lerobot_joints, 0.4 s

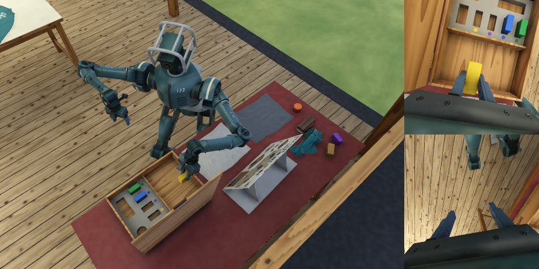R joints 129 58 -106 123 116 -93 62, 348 -222 191, 0 1 -100, 0 100 1, 76. L joints 80 49 -57 95 -99 96 12, 538 243 172, 30 -18 -94, -50 -86 0, 27. Torso joints 288. Base. Camera 1109 587 1485, -52 -22 -82, -34 94 -3
{"right_j1.pos": 128.7, "right_j2.pos": 58.1, "right_j3.pos": -106.2, "right_j4.pos": 122.9, "right_j5.pos": 116.1, "right_j6.pos": -93.0, "right_j7.pos": 62.5, "right_grip.pos": 70, "left_j1.pos": 79.9, "left_j2.pos": 48.8, "left_j3.pos": -56.5, "left_j4.pos": 95.3, "left_j5.pos": -99.3, "left_j6.pos": 96.2, "left_j7.pos": 12.0, "left_grip.pos": 25, "t1.pos": 287.7, "forward.pos": 0.0, "left.pos": 0.0, "turn_left.pos": 0.0}

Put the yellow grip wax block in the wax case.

{"right_j1.pos": 128.7, "right_j2.pos": 58.1, "right_j3.pos": -106.2, "right_j4.pos": 123.0, "right_j5.pos": 116.1, "right_j6.pos": -93.0, "right_j7.pos": 62.6, "right_grip.pos": 70, "left_j1.pos": 79.9, "left_j2.pos": 49.0, "left_j3.pos": -56.4, "left_j4.pos": 95.5, "left_j5.pos": -99.2, "left_j6.pos": 96.2, "left_j7.pos": 12.0, "left_grip.pos": 22, "t1.pos": 287.8, "forward.pos": 85.2, "left.pos": -49.9, "turn_left.pos": -0.1}
